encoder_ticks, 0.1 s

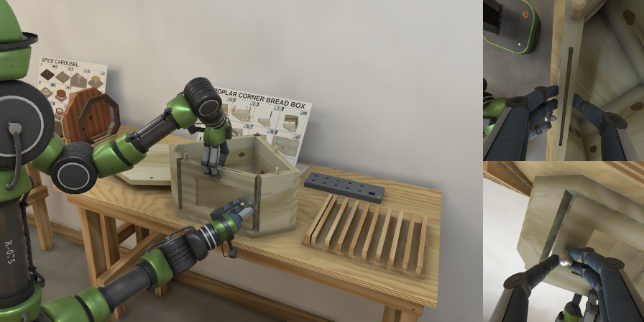R joints 0 -12 104 -128 -25 12, 613 -222 100, 96 27 -1, -25 85 -47, 11, tips 0 -13 146, 12 15 146, -12 13 146. L joints -37 44 81 -31 -97 -138, 621 -117 165, 0 0 -100, 96 28 0, 13, tips 0 17 145, 12 -14 147, -12 -14 146. Torso joints 603. Base. Camera -91 -815 654, 69 59 -42, 66 -75 2
2049,1906,3233,586,1759,2190,11,0,-13,146,12,15,146,-12,13,146,1625,2544,2966,1692,949,478,13,0,17,145,12,-14,147,-12,-14,146,603,0,0,2048

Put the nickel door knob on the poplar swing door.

2035,1903,3282,1067,1766,1915,0,0,2,139,12,2,141,-12,1,141,1625,2544,2967,1691,948,478,0,0,0,138,12,0,141,-12,-1,141,603,0,0,2048
